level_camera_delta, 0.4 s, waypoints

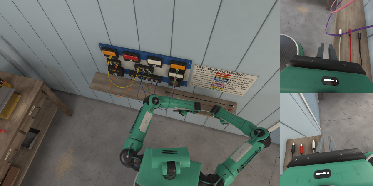R 587 1669 555, 68 71 -18, -26 1 -97, 17. L 155 1670 671, -69 70 20, 27 -1 96, 17. Base. Camera 1713, -7 89 45, 100 8 0

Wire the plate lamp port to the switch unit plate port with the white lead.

R506514557500500500500 L500500500500500500500 B500500500
